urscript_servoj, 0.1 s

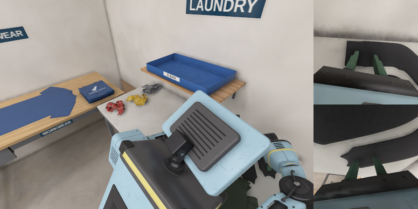R joints 134 15 -116 61 -88 77 -82, 690 -191 22, 19 -24 -95, 80 60 1, 41. L joints 101 3 -54 52 28 -62 33, 793 48 22, 70 -11 -71, -15 -99 0, 41. Torso joints 323. Base. Camera -89 -225 860, 47 66 -59, 79 -61 -6
servoj([2.3306, 0.2700, -2.0211, 1.0605, -1.5272, 1.3415, -1.4374]) # right
rq_move(159) # right
servoj([1.7610, 0.0450, -0.9429, 0.9110, 0.4850, -1.0851, 0.5830]) # left
rq_move(159) # left
set_torso([0.323])
set_base([0.000, 0.000, 0.0000])

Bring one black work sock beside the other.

servoj([2.3253, 0.2687, -2.0219, 1.0548, -1.5290, 1.3380, -1.4400]) # right
servoj([1.7633, 0.0384, -0.9428, 0.8945, 0.4851, -1.0759, 0.5788]) # left
set_base([0.000, 0.000, 0.0001])
